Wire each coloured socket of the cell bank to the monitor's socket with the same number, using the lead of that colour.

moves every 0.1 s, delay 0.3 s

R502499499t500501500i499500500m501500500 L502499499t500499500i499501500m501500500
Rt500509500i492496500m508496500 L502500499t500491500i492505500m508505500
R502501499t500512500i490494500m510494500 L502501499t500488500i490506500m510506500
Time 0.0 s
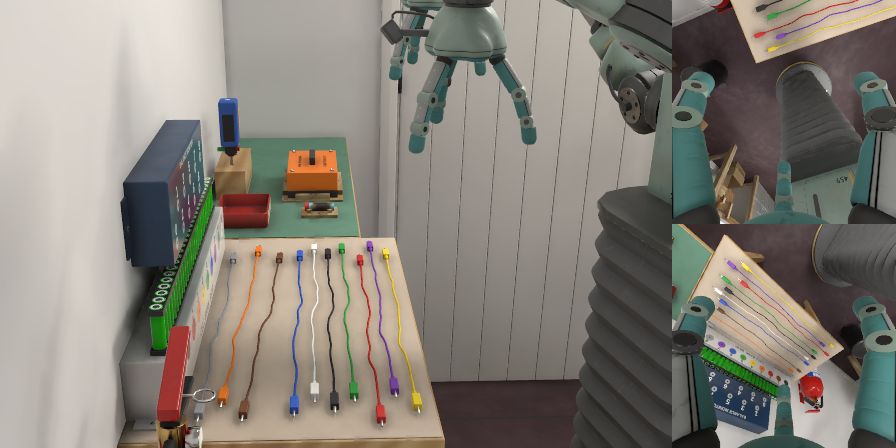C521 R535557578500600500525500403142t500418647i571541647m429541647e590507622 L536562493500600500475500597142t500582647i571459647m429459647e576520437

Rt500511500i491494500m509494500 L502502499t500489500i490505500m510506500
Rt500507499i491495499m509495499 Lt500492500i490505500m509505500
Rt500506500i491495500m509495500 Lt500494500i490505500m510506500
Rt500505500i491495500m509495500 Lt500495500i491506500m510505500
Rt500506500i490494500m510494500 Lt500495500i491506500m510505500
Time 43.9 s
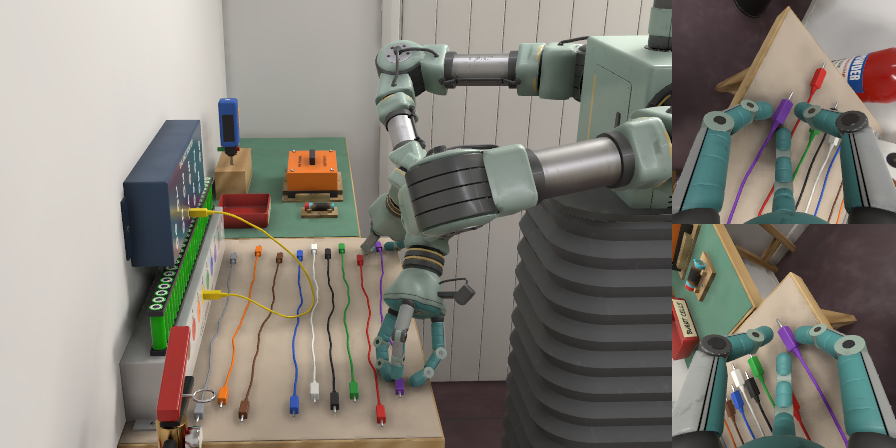C521 R518651618478574563525567430027t500479647i519511646m481511646e531571640 L520652498478575437475434430027t500521647i519489647m481489647e532575473

R502502504500501500500t500505500i496498500 L501502492i495503500m503503500e504508491
R502503502t500505500i496498500m504498500 L501503495t500495500m504502500
Rt500501500i499499500m502499500 L501503498t500498499i498501499m502501499
Rt500504498i496498498m504498498 L501502499t500495498i494503497m507503497
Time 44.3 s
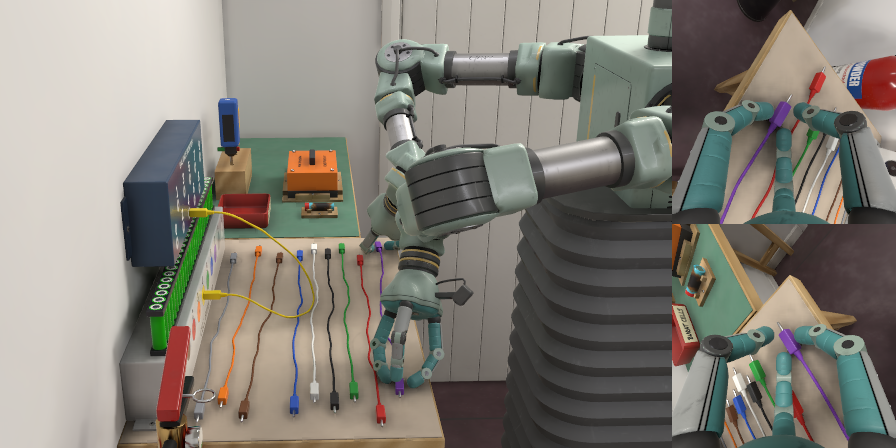C521 R518652619480574564523567429022t500482647i517510646m483510646e531571641 L520652496480575436477433429022t500518647i516490647m483490647e533575472

Rt500507497i491496496m509496496 Lt500491496i490505495m511505495
Rt500507497 Lt500493497
Rt500507497i490495495m510495495 Lt500494497i490505495m510504495
Ri490496495m510496495 Lt500496498i488504494m511504495
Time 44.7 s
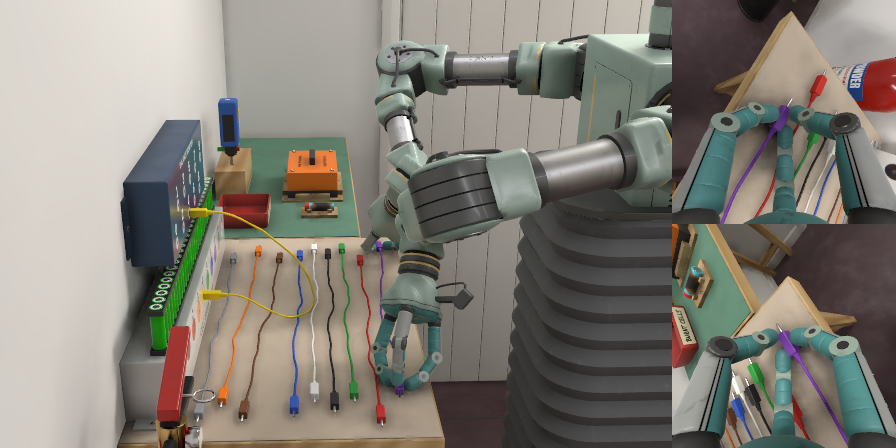C521 R518653619480574564523567429012t500487645i513507645m487507645e531571641 L520653496480575436478433429010t500511645i512494645m487494645e533576471

Rm510496495
Ri490497495 L501498500
R501495500 L501495501
R501491499m510497495 L501491501t500498499
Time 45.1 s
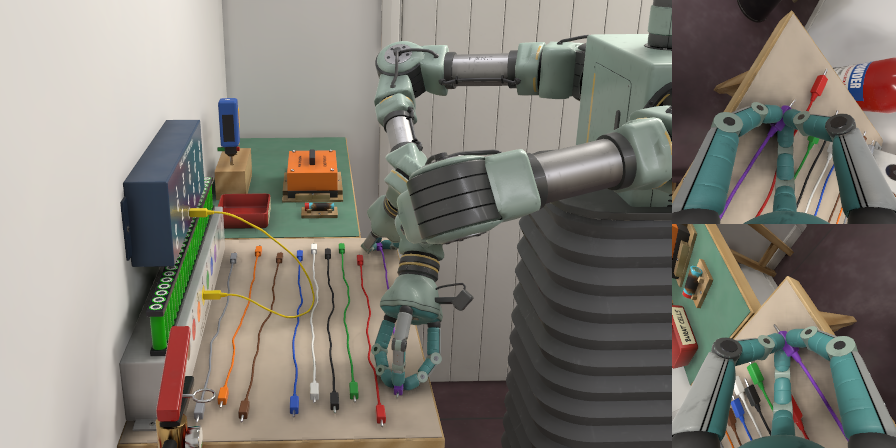C521 R518653619480574564523567429006t500492643i512504644m488505644e531571641 L520653496480575436478433429006t500508643i512496645m488495644e533576471

R501487496i489497495 L502487504i488503494m511503494
R502485493 L502485506
R502488494 L502488506
R502492496
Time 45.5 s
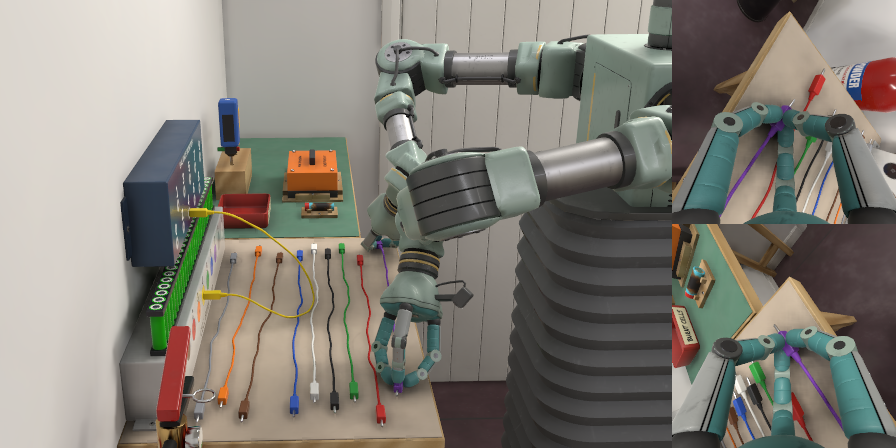C521 R518650619480574564523567429006t500492643i512504644m488504644e531570641 L520650496480575436477433429006t500507643i512496645m488496644e533574471

L502497501
Rm511498495 Li487502494
Lm511502495
Lm512502495
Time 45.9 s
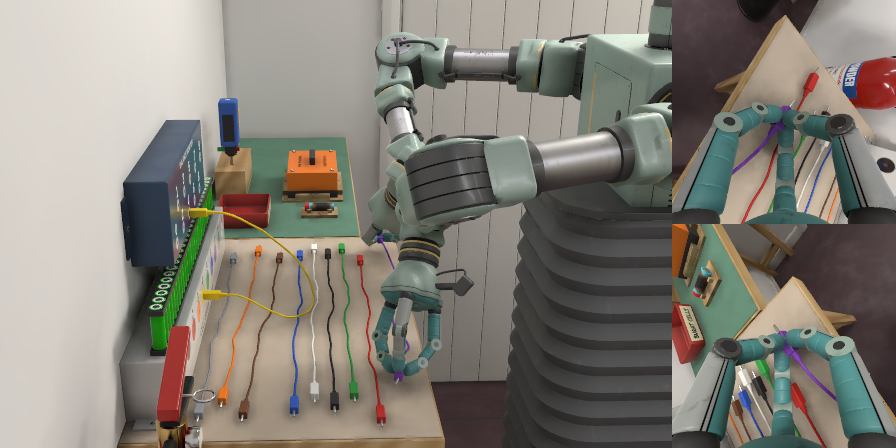C521 R519648617480574564523567429006t500492643i512504644m488504644e530567639 L520648497480575436478433429005t500507643i512496645m488496644e532572473

R501498500500499501500i489498494 L501498500500501500500
R501497500500497501500 L501497500500503500500t500499500
R501496499500493501500 L501496500500506500500m512503494
R501495499500490500500 L501495501500510501500
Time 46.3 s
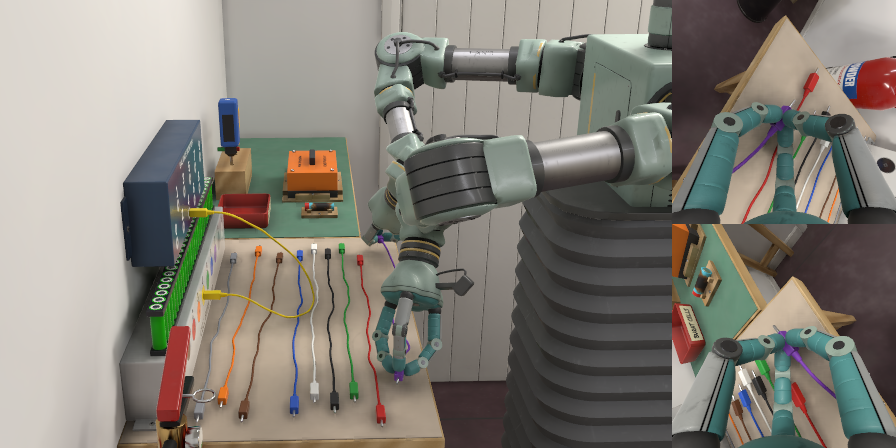C521 R519648617480574564523567429006t500492643i512504644m488505644e530567639 L520648497480575436477433429006t500507643i512496645m488495645e532571473

R501493497501485500500e503505509 L501493502500514501500
R501492496501482501500i488499495e503504510 L501491503499517501500i486501493
R498490494501479501500e505506512 L498486507499520501500
R494488493501478501500e505504512 L494480513499521501500
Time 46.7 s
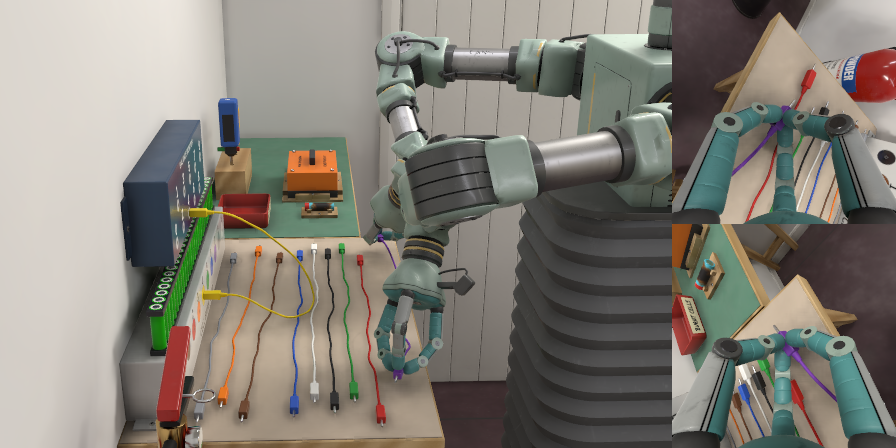C521 R518647617471574561531567433006t500492643i512504644m488505644e531567640 L520647498472574439469433432006t500507643i512496645m488495645e533571472

R487485491501477501500i488498494 L487471520500522501500
R480484490500477501500e505503511 L481465527500522501500e500492499
R474483489500478501500t500501500e510509520 L475458533500521501500e498489502
R470481487500479501500 L472455536499520501500
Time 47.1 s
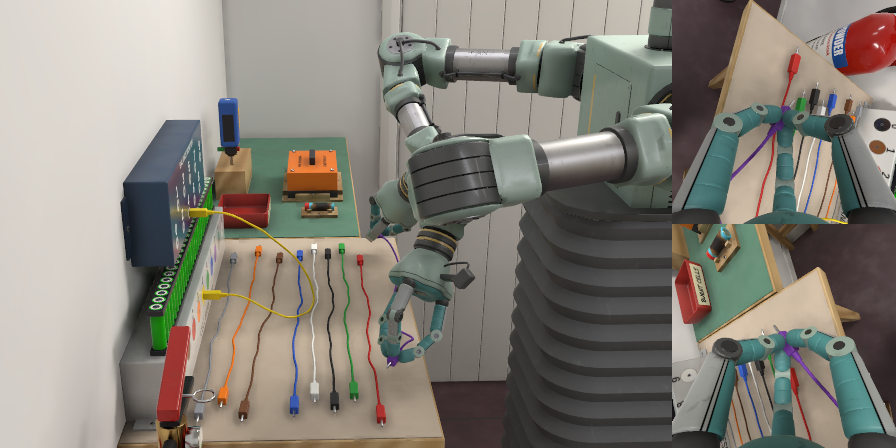C521 R516643614458573554545568442006t500493643i512504645m488505644e532568644 L518642502460574446456433440006t500507643i511496645m488495645e533569470

R470482487500480501500 L471452538499519501500
R471482487500480501500 L472453539499519501500m513503494e497484510
R472482486501480501500i488499494 L473453539500519501500e498484510
R473481485501480501500 L474453539500519501500e498488511
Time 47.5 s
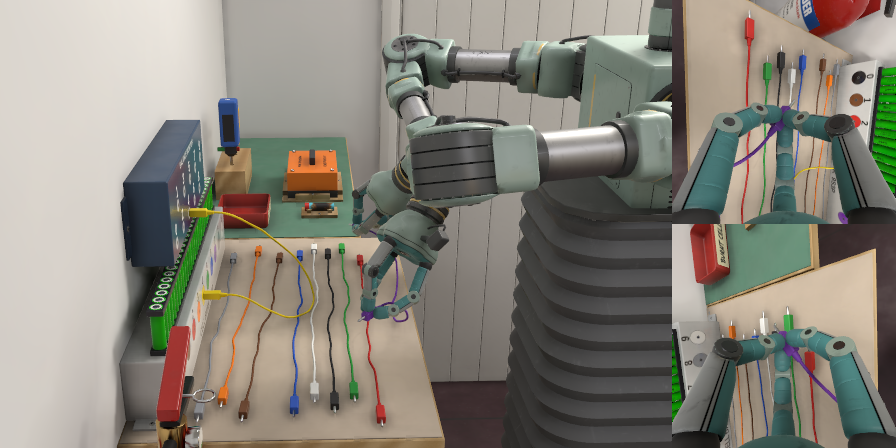C521 R506638610446573542557568454006t500493643i512504645m488505644e535570650 L508628513448573456444432453006t500507643i511496645m488495645e532564472

R474481484501480501500 L475453540500519501500t501500500i486501493m513503493e497497511
R475481483500480501500 L476453540500519502500
R476482482500480501500 L477453541500519502500
R477484481500480501500 L477455542500519501500
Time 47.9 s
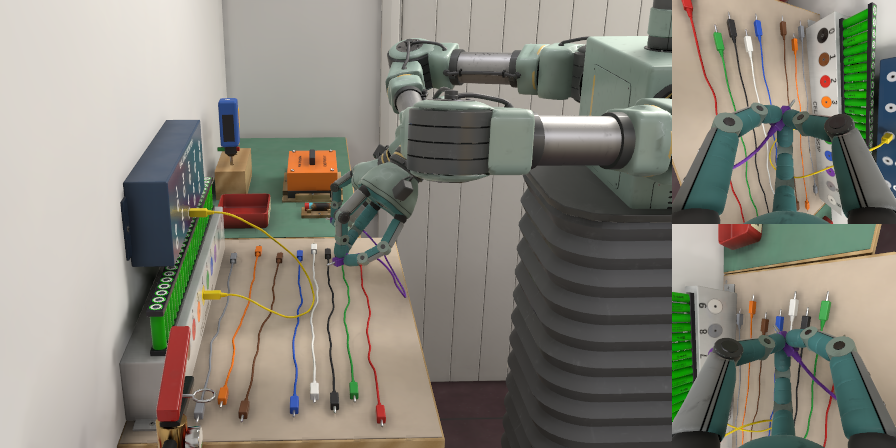C521 R496633605437572529565569469006t500493643i511505644m488505644e538572655 L498613527439573468436431466006t500507643i511495645m488495645e532559476

R477485481500480501500 L476455543500519501500i485501493
R476485480500480501500i487499494m511498495 L476456544500519501500
R475487480500480501500 L475458544499519502500e494516529
R474489479501480501500 L473460545499519502500e495518532
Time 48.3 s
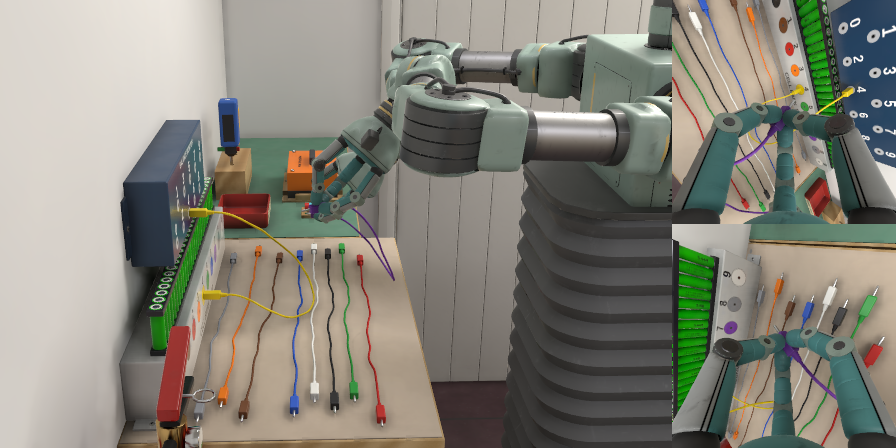C521 R488628599432572515570569484006t500493643i511505644m488505644e539571658 L490598541433572482431431480006t500507643i511495645m488495644e530559482

R471495479501480502500 L468466544500519501500
R467504478501481501500 L462476542500518501500t500501500
R462512480500484501500 L456491535500515501500
R459523484500489501500 L452509525500510502500
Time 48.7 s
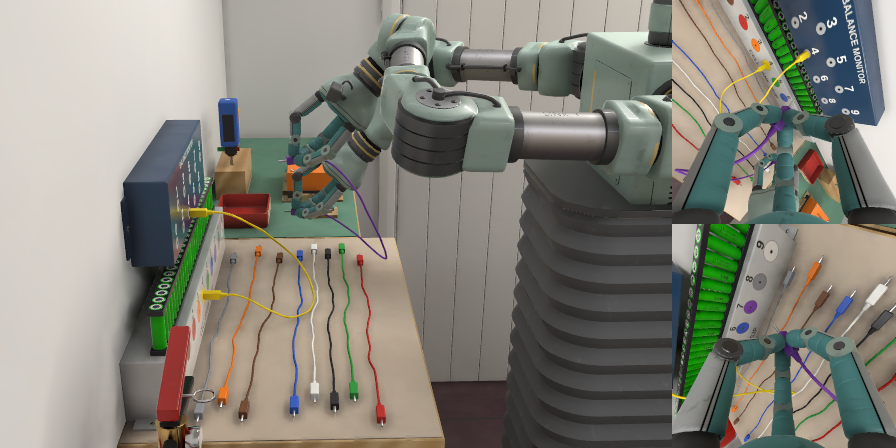C521 R479625592430571500571570500006t500493643i511505644m488505644e540571658 L480585557430571496429430496006t500507643i511495645m488495644e528562492

R461532489 L452524514
R465533491 L456531506
R472529494 L464528502500501501500
R479523495m512498495 L473523500
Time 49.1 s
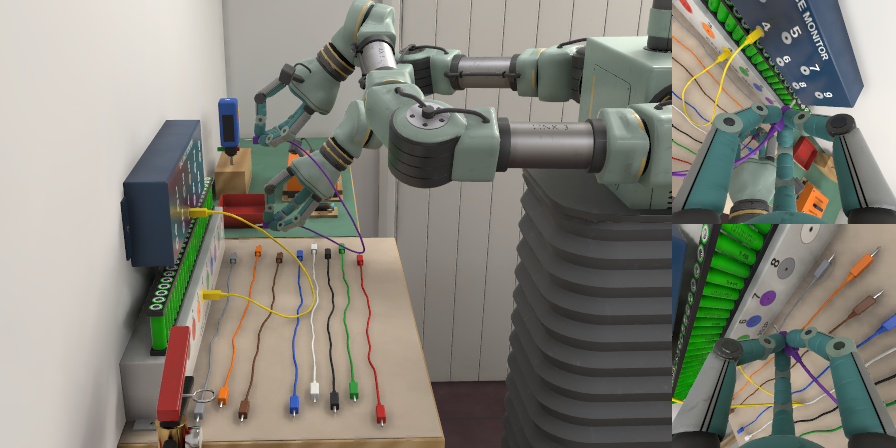C521 R464633586430571489570571511006t500493643i511505644m488505644e538577654 L463587567430571506429430505006t500508643i511495645m488495644e528570502

R486515497 L483515500t500500501
Rm512498494 Li485502492m514503493
L498502499
R501499499t500499500
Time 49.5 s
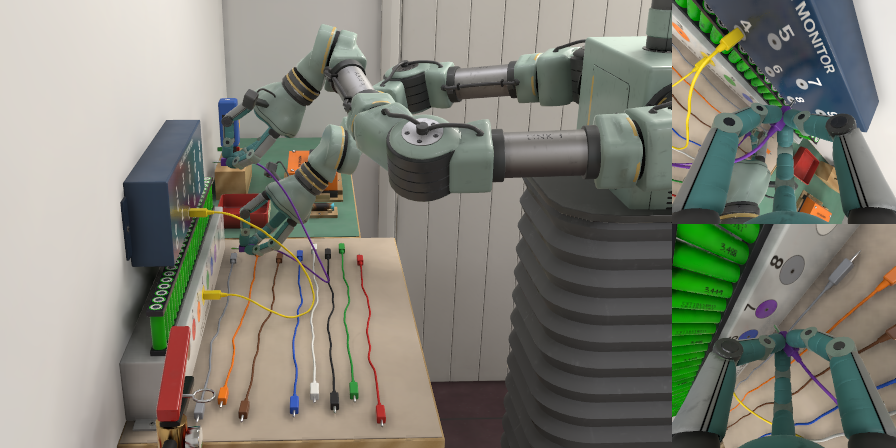C521 R456640584430571489570571511006t500493643i511505644m488505645e535582649 L453595568430571506429430506006t500508644i511495645m488495644e528575506

hold
Li485501492
hold
Li485501493
